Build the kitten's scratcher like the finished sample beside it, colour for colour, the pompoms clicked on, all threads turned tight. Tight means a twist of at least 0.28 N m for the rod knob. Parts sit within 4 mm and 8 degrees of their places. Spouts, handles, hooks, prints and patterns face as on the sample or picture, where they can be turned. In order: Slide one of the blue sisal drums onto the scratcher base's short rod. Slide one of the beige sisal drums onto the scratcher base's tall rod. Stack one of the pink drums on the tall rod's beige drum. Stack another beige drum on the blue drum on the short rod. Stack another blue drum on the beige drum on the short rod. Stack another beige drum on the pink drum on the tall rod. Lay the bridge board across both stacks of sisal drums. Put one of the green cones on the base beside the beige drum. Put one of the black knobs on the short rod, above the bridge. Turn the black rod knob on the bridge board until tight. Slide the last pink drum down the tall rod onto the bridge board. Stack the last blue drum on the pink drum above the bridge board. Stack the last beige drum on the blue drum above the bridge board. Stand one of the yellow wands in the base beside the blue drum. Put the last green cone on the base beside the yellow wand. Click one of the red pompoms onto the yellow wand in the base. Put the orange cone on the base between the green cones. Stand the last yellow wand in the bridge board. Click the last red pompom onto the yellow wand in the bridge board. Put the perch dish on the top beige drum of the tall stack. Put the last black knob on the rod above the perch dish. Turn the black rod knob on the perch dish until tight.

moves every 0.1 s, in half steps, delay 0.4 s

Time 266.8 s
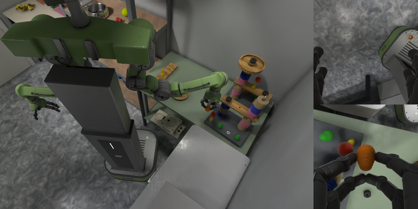C557 R574753412500600500409500541024t518481647i518521646m482505642r482494642e498711413 L299774415500600500591500541126t518574647i518426647m482426647r482574647e374723423

R580544447
R582556462500498500500e574474479
R579562481501496498500e574468484
R568562495501496498500
R543558502501498498500
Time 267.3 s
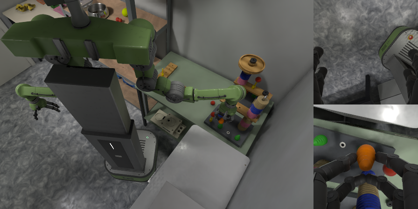C557 R592757391500600499409501542024t518481647i518521646m482505642r482494642e516707406 L299774415500600500591500541126t518574647i518426647m482426647r482574647e374723423

R519546503
R503528503
R497510503
hold
hold
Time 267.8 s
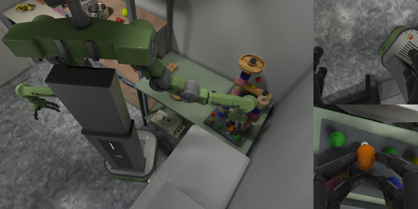C557 R609772388498600500408498540024t518481647i518521646m482505642r482494642e534700402 L300774415500600500591500541126t518574647i518426647m482426647r482574647e374724423

hold
hold
hold
R496498502
hold
hold
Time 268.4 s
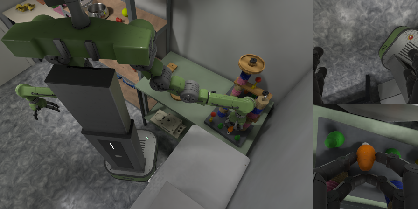C557 R609775388500600500408500540024t518481647i518521646m482505642r482494642e534700402 L299774415500600500591500541126t518574647i518426647m482426647r482574647e374724423

hold
R500518500
R499536502500500497500
R499540502
R499532502
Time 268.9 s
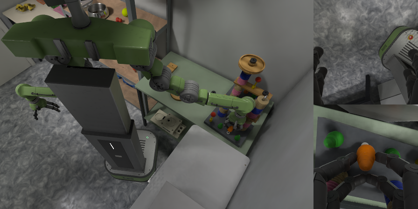C557 R608775388500600500408500540024t518481647i518521646m482505642r482494642e534701402 L299774415500600500591500541126t518574647i518426647m482426647r482574647e374724423

R500522500
R497516500
R500504500
hold
hold
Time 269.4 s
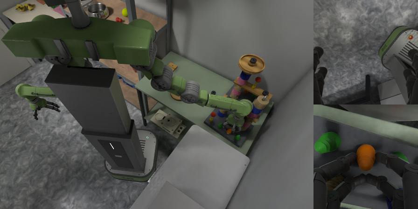C557 R609782388501600500408501540024t518481647i518521646m482505642r482494642e534701402 L299774415500600500591500541126t518574647i518426647m482426647r482574647e374724423

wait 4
R494498500
hold
R497500500
hold
R497500500t500529485i500461479m500477486r500523486
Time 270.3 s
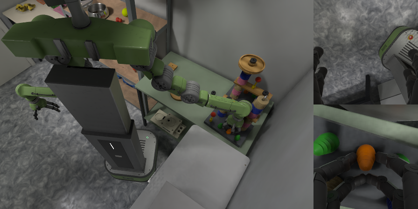C557 R609784388501600500408501540024t518481647i518521646m482505642r482494642e535702402 L299774415500600500591500541126t518574647i518426647m482426647r482574647e374724423

R497504500t500536478i500452468m500468476r500532476
R497510500500500503500t500537477i500451467m500468475
R497512503t500537478i500449466m500467475r500534475
R497512503
R496512505
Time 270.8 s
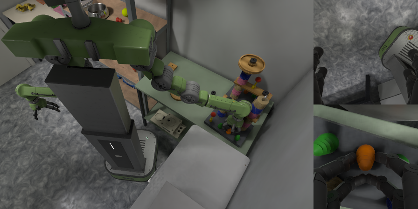C557 R609784388501600500408501540024t518480647i518520646m482505642r482494642e535702402 L299774415500600500591500541126t518574647i518426647m482426647r482574647e374724423

R495512503
R495516503
R495518503
hold
hold
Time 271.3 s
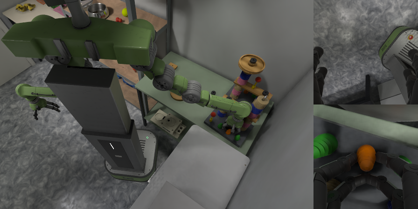C557 R609787388500600500408500540023t518482646i518521646m482504641r482495641e537700402 L299774415500600500591500541126t518574647i518426647m482426647r482574647e374724423

hold
R495508503
R494498500
R494498500
hold
hold
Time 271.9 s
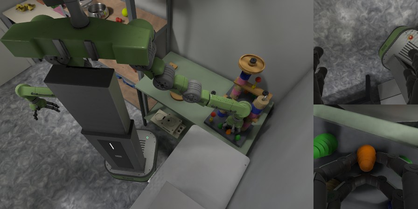C557 R609787388500600499408500540023t518482646i518521646m482504641r482495641e537700402 L299774415500600500591500541126t518574647i518426647m482426647r482574647e374724423

hold
R496498502t500520491i500470487m500481489r500519489
Rt500501500i500499500m500499500r500501500
R496496502t500499500i500501500m500501500r500499500
Rt500499500i500501500
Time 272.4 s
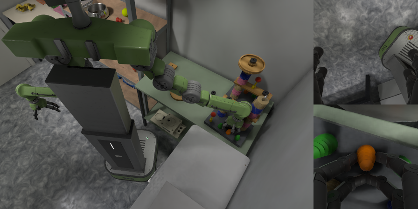C557 R609786388500600500408500540023t518482646i518520646m482504641r482495641e536701402 L300774415500600500591500541126t518574647i518426647m482426647r482574647e374724423

Rt500500499i500502499m500501499r500499499
Rt500499500i500502500m500502500r500498500
Rt500495500i500505500m500513503r500488503
Rt501493500i500503500m500515504r500485504
Rt501495500m500514503r500486503
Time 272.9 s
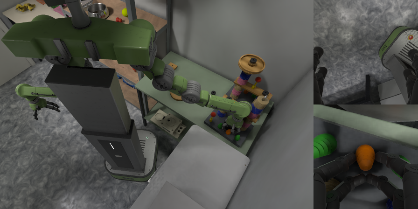C557 R608786388500600500408500540028t518478647i518522647m482507642r482493642e536701402 L299774415500600500591500541126t518574647i518426647m482426647r482574647e374724423

Rt501500500m500509502
R500496500t500502500r500495501
R501496498m500503501
hold
hold
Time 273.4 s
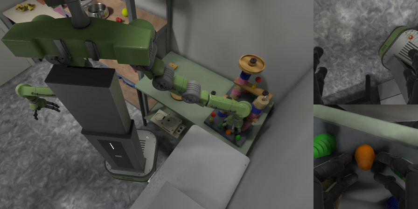C557 R608786388500600500408500540039t519471646i518526647m482522646r482478646e536701402 L299774415500600500591500541126t518574647i518426647m482426647r482574647e374724423

hold
R499480502
R499460502
R496436502
R487422502
R462414507499502502500
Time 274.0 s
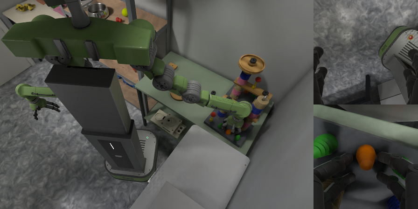C557 R609786388500600500408500540037t519473646i518526647m482526647r482474646e536701402 L299774415500600500591500541126t518574647i518426647m482426647r482574647e374724423

R436418511497504503500
R415426514496506505500
R409434514498504506500
R411434521498504506500
R422432533
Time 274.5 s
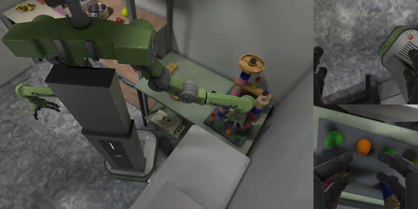C557 R606770389500600500408500540037t519473646i518526647m482526647r482474646e530702403 L299774415500600500591500541126t518574647i518426647m482426647r482574647e374724423

R433438556500502503500
R445450577503500503500
R456464594504498501500
R464474604
R470484609503498500500
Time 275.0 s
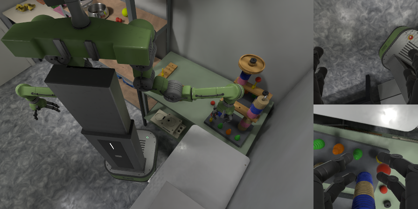C557 R585752394499600497410500544037t519473646i518526647m482526647r482474646e511705407 L299774415500600500591500541126t518574647i518426647m482426647r482574647e375724423

R473492611504498498500
R472502610504498498500
R467512606504498498500
R461516604503498497500
R457520603503498497500
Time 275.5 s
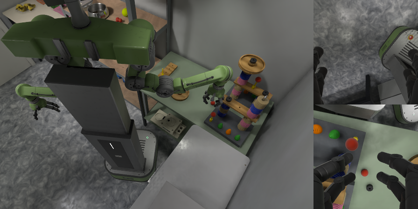C557 R574743417500600499410500543037t519473646i518526647m482526647r482474646e501704414 L299774415500600500591500541126t518574647i518426647m482426647r482574647e374724423

R453518602503498497500
R451518600504498495500
R448518598501498496500
R445522592
R434528583
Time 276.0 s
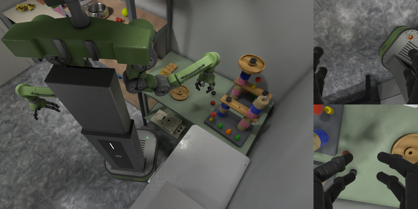C557 R565745444503600500409502541037t519473646i518526647m482526647r482474646e495709419 L299774415500600500591500541126t518574647i518426647m482426647r482574647e374724423

R423532574499498504500
R416530568499498507500
R414528563499500507500
R413528562499500507500
R413526565498500506500
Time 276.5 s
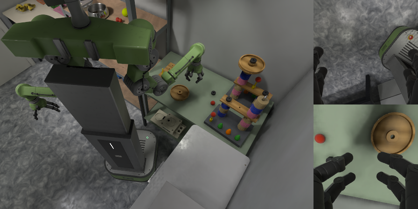C557 R551751469505600500409505540037t519473646i518526647m482526647r482474646e490714424 L299774416500600500591500541126t518574647i518426647m482426647r482574647e374724423

R414522566498498506500
R414522566
R413520568502500504500
R416520568
R418520562504502501500
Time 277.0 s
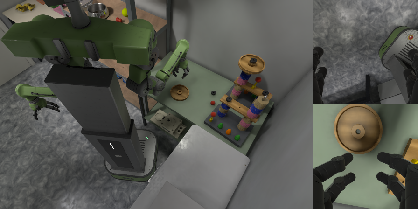C557 R528759486501600498408502540037t519473646i518526647m482526647r482474646e486717426 L299774415500600500591500541126t518574647i518426647m482426647r482574647e374724423

R425520554507500498500
R439522540
R458522527
R480514514
R495504503
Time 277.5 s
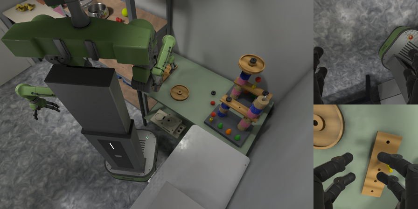C557 R506764503499600497408500540037t519473646i518526647m482526647r482474646e483720433 L299774416500600500591500541126t518574647i518426647m482426647r482574647e374724423

hold
hold
hold
hold
R503500497
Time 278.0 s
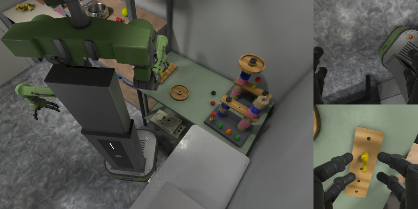C557 R497768510500600500408500539037t519473646i518526647m482526647r482474646e481721436 L299774416500600500591500541126t518574647i518426647m482426647r482574647e374724423

hold
R503500497
hold
hold
R501516498t500502500i500497500m500497500r500502500
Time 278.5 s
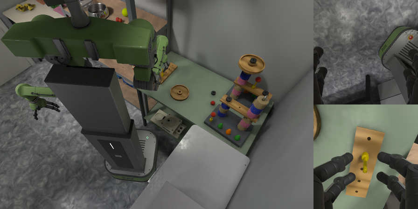C557 R497769509500600500408500539037t519473646i518526647m482526647r482474646e481721436 L299774416500600500591500541126t518574647i518426647m482426647r482574647e374724423

R501536498t500505500i500495500m500495500r500504500
R501552498r500504500
R503560497501502498500t500503499i500495499m500495499r500505499
R501560498t500512496i500482494m500482494r500518494
R501556498t500503499i500496499m500496499r500503499
R500548497t500508498i500490497m500490497r500510497
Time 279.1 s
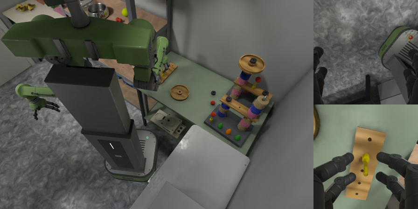C557 R497772509500600500408500539032t519475646i518524647m482524647r482476646e481722435 L299774416500600500591500541126t518574647i518426647m482426647r482574647e374724423

R500538497t500494502i500509503m500509503r500491503
R500522497m500509503r500492503
Rm500512505r500491504
R501516496t500498501i500504501m500510503r500490505
Rm500503501r500488506
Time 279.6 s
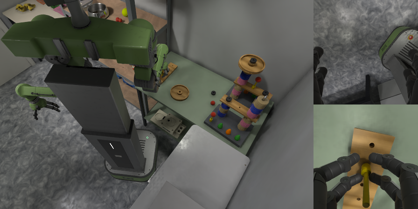C557 R497786509500600500408501540013t519484644i518513644m482512644r482487644e481724434 L299774416500600500591500541126t518574647i518426647m482426647r482574647e374724423

Rt500497500i500504500m500502499r500487503
R503492500t500497500r500497500
R500486497r500501499
R500484497
R500486497
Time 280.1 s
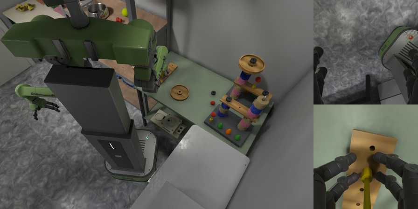C557 R497790509501600500408501540026t519479646i518520646m482523647r482478647e481724434 L299774415500600500591500541126t518574647i518426647m482426647r482574647e374724423

R501490498
hold
hold
hold
R500504500
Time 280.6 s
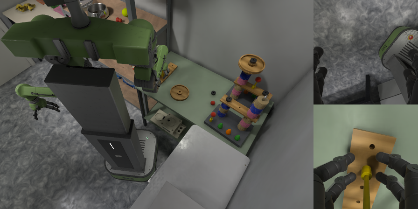C557 R497787509501600500408500540032t519476646i518524646m482524646r482475647e481724434 L299774415500600500591500541126t518574647i518426647m482426647r482574647e374724423

R500510500
R501512498
R501512498
hold
hold
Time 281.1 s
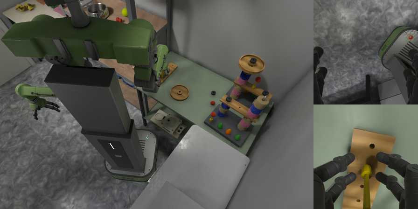C557 R497787509501600500408500540032t519476646i518524646m482524646r482476647e481724434 L299774416500600500591500541126t518574647i518426647m482426647r482574647e374724423

R500500497
hold
hold
hold
R501500498t500504500i500495500m500495500r500506499
R501502498
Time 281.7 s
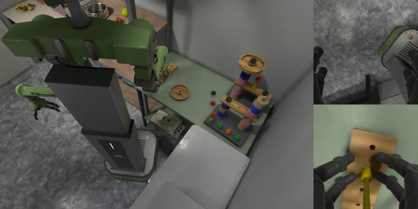C557 R497790509500600500408500540032t519476646i518524646m482524646r482476647e481724434 L299774416500600500591500541126t518574647i518426647m482426647r482574647e374724423

Rt500504500r500506500
R501502498t500504500i500495500m500495500r500505500
Rt500504500i500495500m500495500r500505500
Rt500504500i500495500m500495500r500505500
Rt500504500i500495500m500498500r500502500
Rt500504500i500495500m500501500r500500499
Rt500504500i500495500r500500499
